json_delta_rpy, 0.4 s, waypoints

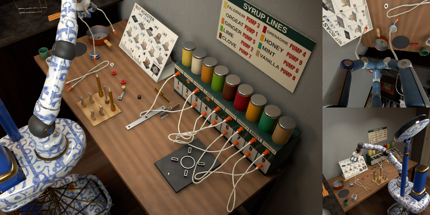R 538 428 383, 40 37 -84, -78 62 -10, 2, tips 0 -9 134, 7 3 133, -10 6 134. Base. Camera -15 -992 1324, 38 53 -76, 81 -59 0

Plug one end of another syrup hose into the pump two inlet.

{"arm": {"position": {"x": -8.6, "y": -68.4, "z": 49.8}, "rotation": {"roll": -0.6, "pitch": -0.2, "yaw": -3.7}, "grip": 0.00, "thumb": {"thumb_x": 0.0, "thumb_y": 5.6, "thumb_z": -4.4}, "index": {"index_x": -5.6, "index_y": -2.1, "index_z": -4.0}, "middle": {"middle_x": 7.9, "middle_y": -5.1, "middle_z": -5.4}}, "base": {"forward": -0.1, "left": 0.0, "turn_left": 0.0}}
